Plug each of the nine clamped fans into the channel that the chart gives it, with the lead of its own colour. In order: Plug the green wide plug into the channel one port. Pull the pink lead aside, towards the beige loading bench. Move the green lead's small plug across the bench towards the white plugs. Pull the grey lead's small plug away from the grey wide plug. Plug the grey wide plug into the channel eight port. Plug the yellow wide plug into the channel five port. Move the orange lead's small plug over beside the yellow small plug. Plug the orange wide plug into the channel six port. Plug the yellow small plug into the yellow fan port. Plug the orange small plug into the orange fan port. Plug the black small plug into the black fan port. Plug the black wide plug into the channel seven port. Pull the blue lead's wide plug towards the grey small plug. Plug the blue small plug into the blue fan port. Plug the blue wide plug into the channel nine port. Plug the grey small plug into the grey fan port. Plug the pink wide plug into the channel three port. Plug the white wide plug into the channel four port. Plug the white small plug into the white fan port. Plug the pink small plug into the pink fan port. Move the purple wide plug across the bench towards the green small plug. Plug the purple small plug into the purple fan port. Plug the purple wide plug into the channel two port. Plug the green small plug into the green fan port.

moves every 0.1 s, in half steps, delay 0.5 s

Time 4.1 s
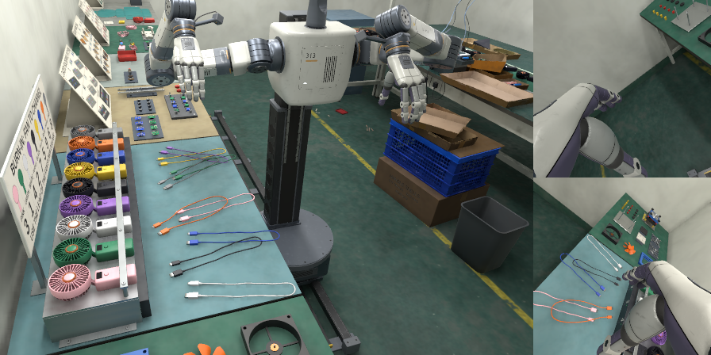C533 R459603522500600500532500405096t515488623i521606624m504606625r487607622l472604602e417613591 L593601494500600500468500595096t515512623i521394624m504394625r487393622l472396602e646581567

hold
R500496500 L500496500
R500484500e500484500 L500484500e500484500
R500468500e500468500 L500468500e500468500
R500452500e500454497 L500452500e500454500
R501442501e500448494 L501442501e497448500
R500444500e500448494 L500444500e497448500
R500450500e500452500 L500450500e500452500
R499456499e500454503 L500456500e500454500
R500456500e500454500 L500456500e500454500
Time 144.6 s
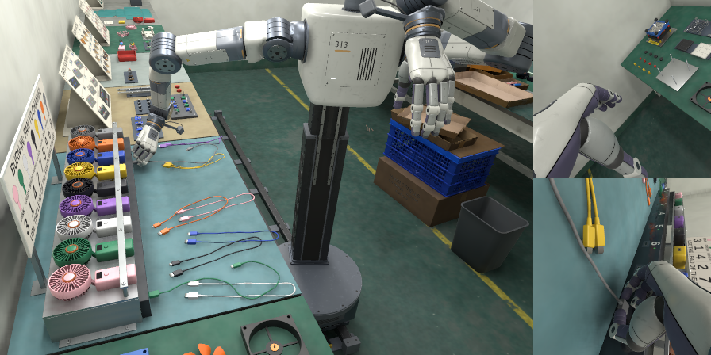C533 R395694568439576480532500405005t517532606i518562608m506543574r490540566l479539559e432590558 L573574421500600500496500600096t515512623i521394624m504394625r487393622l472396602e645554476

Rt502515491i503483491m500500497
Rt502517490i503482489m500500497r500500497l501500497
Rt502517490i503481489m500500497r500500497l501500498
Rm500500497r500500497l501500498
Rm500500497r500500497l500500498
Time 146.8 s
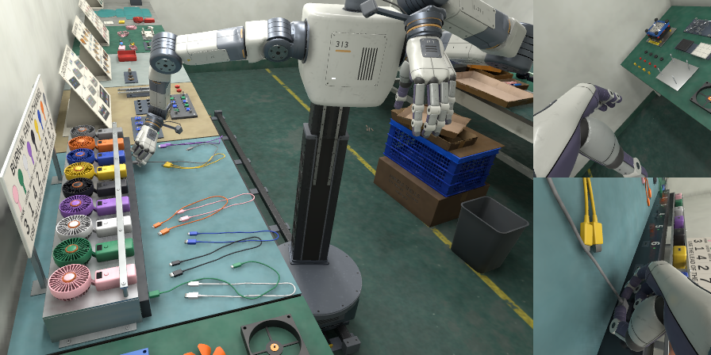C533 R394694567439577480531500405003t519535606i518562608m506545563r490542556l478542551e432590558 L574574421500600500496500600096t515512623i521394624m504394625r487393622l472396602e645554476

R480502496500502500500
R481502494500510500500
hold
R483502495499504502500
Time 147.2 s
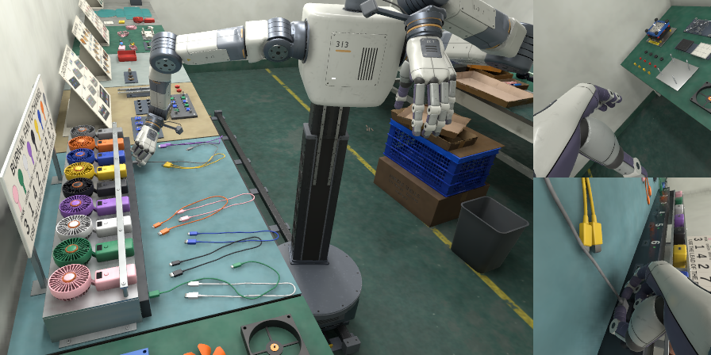C533 R394694567439577479533500406003t519535605i518562607m506545563r490542556l478542551e432590558 L574574421500600500496500600096t515512623i521394624m504394625r487393622l472396602e644554476

hold
hold
R490500498
R498500499
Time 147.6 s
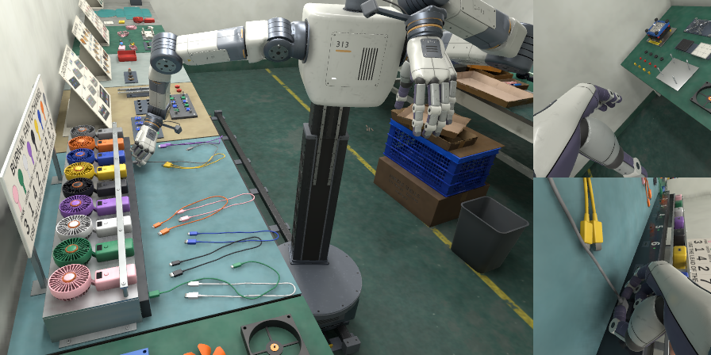C533 R394694567440577479533500406003t520535605i518562607m506545563r490542556l478542551e432590558 L574574421500600500496500600096t515512623i521394624m504394625r487393622l472396602e645554476

R502500501
R504500502t499517491i504481488r500501500
hold
hold
hold
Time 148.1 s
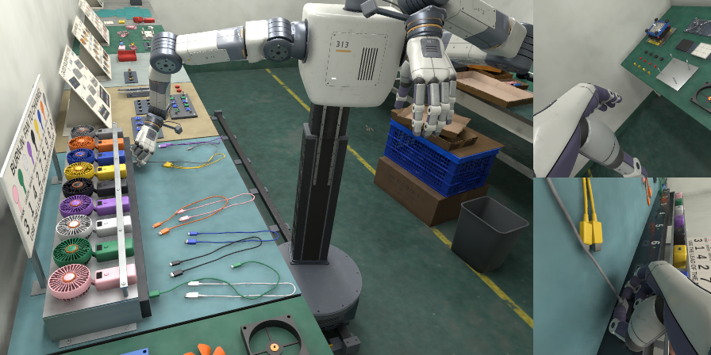C533 R394694567439577480532500405003t520535605i518562608m506545563r490542556l478542551e432590558 L574574421500600500496500600096t515512623i521394624m504394625r487393622l472396602e645554476

hold
hold
hold
hold
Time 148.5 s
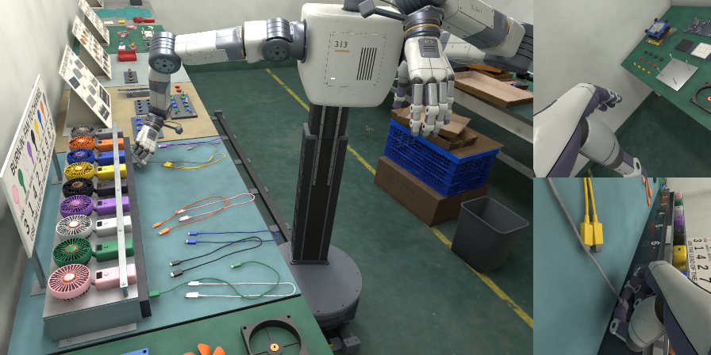C533 R394694567439577479532500405003t518535606i518562608m506545563r490543556l478542551e432590558 L573574421500600500496500600096t515512623i521394624m504394625r487393622l472396602e645554476

hold
R498500499
R494500498
R493500497
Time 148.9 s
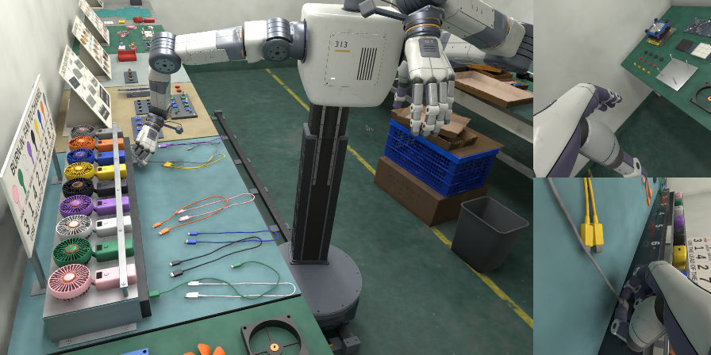C533 R394694567439577480532500405002t517535606i518562608m506545563r490543556l478542551e432590558 L573574421500600500496500600096t515512623i521394624m504394625r487393622l472396602e644554476

Rt501513493i503485491
Rt500505498i501494497
R498500499t499499500i497501500
Rt499496501i493504500
R498500499t500494501i498505500
Rt500493501i499506500m500499505r500499502l501498503
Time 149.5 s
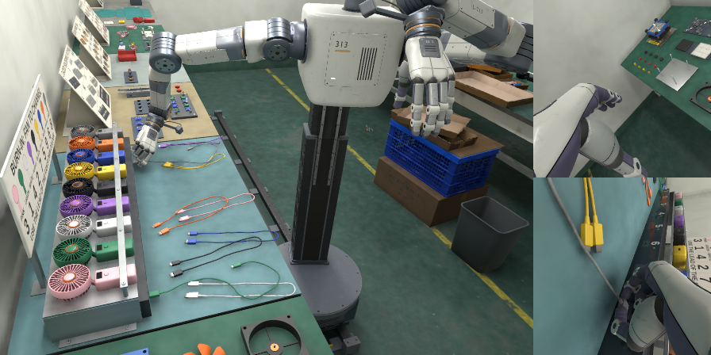C533 R394694567439577480532500405002t517535606i519562608m506545563r490543556l478542551e432590558 L573574421500600500496500600096t515512623i521394624m504394625r487393622l472396602e644554476

Rt500495500i499504500m500498507r500498506l501497504
Ri499501500m500499508r500499504l500499504
Rm500500506l500499502
Rm500501504r500500502l500500502
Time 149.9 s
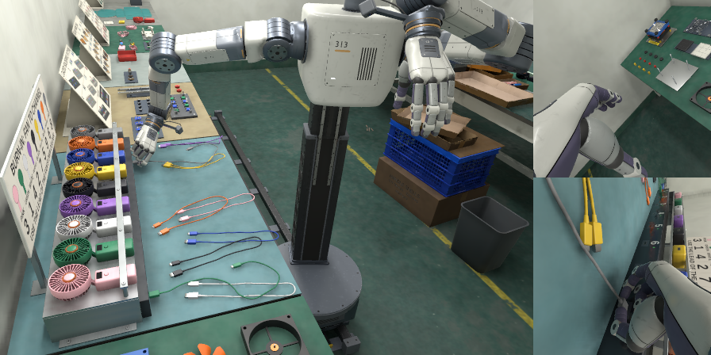C533 R394694567439577479532500405005t517534606i519563608m506545563r490543556l478542551e432590558 L573574421500600500496500600096t515512623i521394624m504394625r487393622l472396602e645554476

R506488501
R518468504r500500502l500500502
R535452504500504500500r500500502
R553454503499512497500m500500501r500500502l500500502
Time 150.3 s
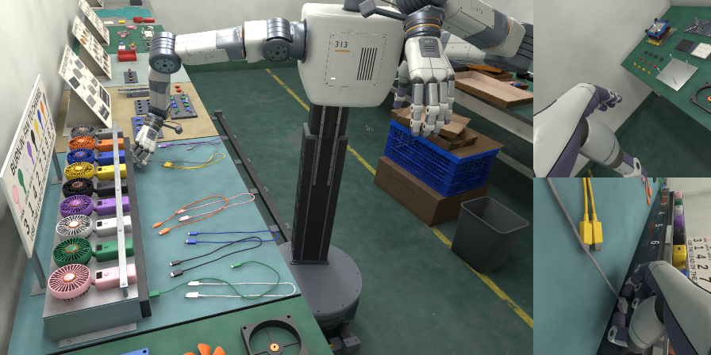C533 R394694567439577479532500405013t517527607i518568608m506543570r490541561l478540555e432590558 L573574421500600500496500600096t515512623i521394624m504394625r487393622l472396602e645554476

R558466501500520496500r500500502
R553478499499528493500l501500501
R549488497500534491500r500499501
R556490496500538491500r500499501l501499501
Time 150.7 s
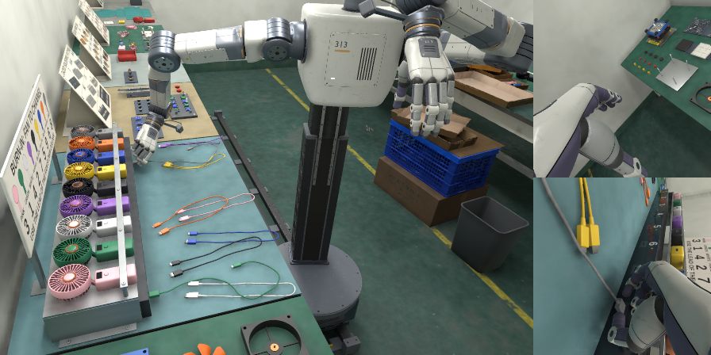C533 R395692567439576480532500405014t517527606i518568608m506544574r490541563l478540557e431587557 L573574421500600500496500600096t515512623i521394624m504394625r487393622l472396602e645554476

R565492496501538492500
R569488497501536492500
R567490496501534492500
R563490497500534491500
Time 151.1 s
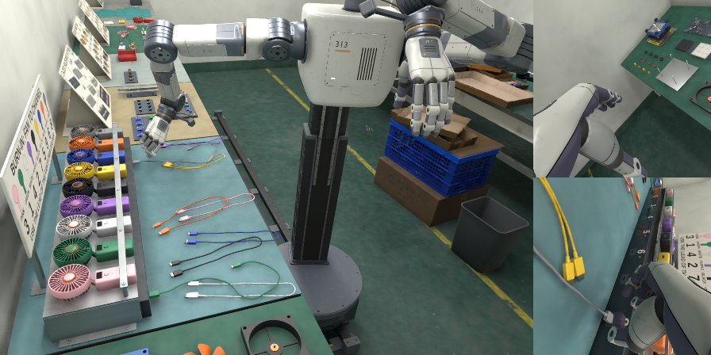C533 R405684568439578487521500402014t517527606i518568608m506544574r490541565l478540559e430580553 L573574421500600500496500600096t515512623i521394624m504394625r487393622l472396602e645554476

R547494497499526493500
R525496498500514496500
hold
hold
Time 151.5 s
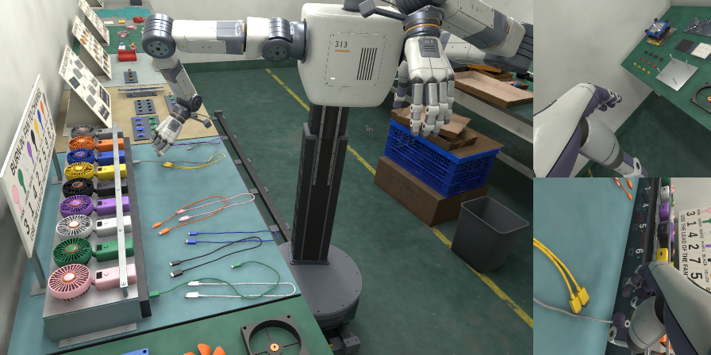C533 R417683568442581502496500400014t517527606i518568608m506544575r490540566l479539560e430575550 L573574421500600500496500600096t515512623i521394624m504394625r487393622l472396602e644554476

hold
R498518499498500490500t500505500i500495500
R497534497496500479500
R496546494494500469500i500495500
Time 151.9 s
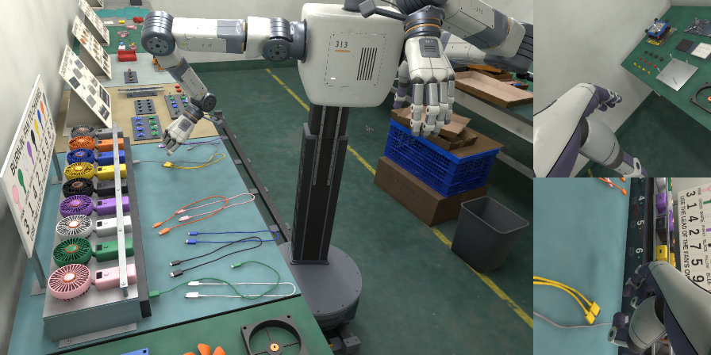C533 R426681568447584511479500402014t517527606i518568608m506544575r490540566l479539560e430573549 L573574421500600500496500600096t515512623i521394624m504394625r487393622l472396602e644554476

R495546491493500466500i500497500
R497548492493500471500t500501500
R497548492494500478500t500502500
R500546496t501501498i501496498m500500499r500500499l500500499
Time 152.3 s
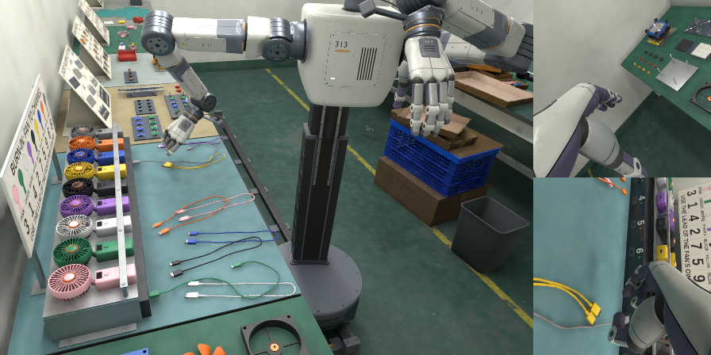C533 R426682568448585512479500402012t517528606i518566608m506544574r490540566l479539560e430573549 L573574421500600500496500600096t515512623i521394624m504394625r487393622l472396602e645554476

R499538497t500501500i500499500m499500500r500501500l500501500
R500522500t501503499i501496499m500500499r500500499l500500499
Rt500500501i500501501m500500501r500500501l500500501
hold
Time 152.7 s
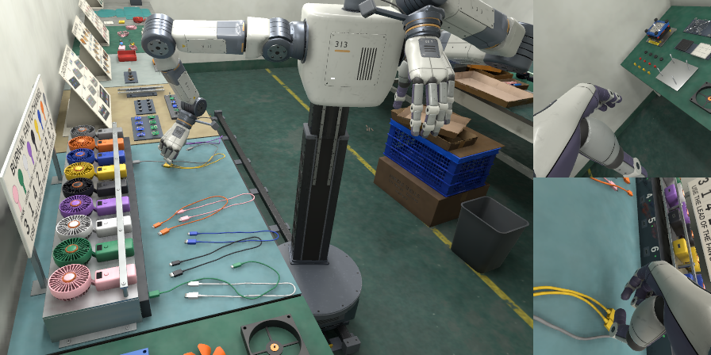C533 R426691566466594507479500402005t517532607i518561608m507544574r490540566l479539560e430576550 L573574421500600500496500600096t515512623i521394624m504394625r487393622l472396602e645554476

Ri499503501
Rt500498502
R499504497t500503502i500496501
R498506495t500504501
